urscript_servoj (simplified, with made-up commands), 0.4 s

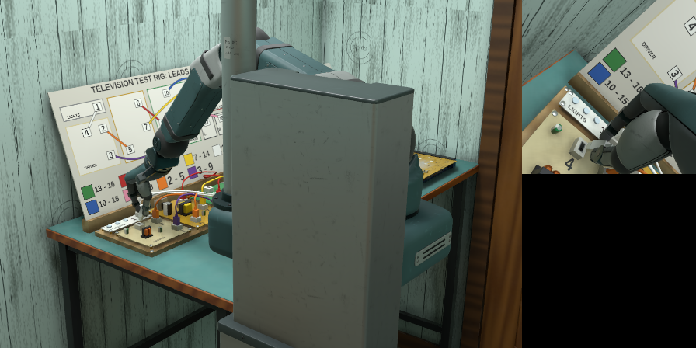R joints -79 68 68 2 -10, 196 722 69, 13 8 -99, 6 99 9, 2, tips 15 35 125, 16 59 126, 7 44 66. Torso joints 695. Base. Camera -877 -566 698, 72 62 -31, 65 -76 0
servoj([-1.3725, 1.1782, 1.1880, 0.0303, -0.1779])
rq_move(249)
set_thumb([0.015, 0.035, 0.125])
set_index([0.016, 0.059, 0.126])
set_middle([0.007, 0.044, 0.066])
set_torso([0.695])
set_base([0.000, 0.000, 0.0000])

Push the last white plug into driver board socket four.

servoj([-1.3746, 1.1815, 1.1795, 0.0482, -0.1773])
rq_move(255)
set_thumb([0.016, 0.041, 0.123])
set_index([0.017, 0.054, 0.124])
set_base([0.000, 0.000, -0.0003])
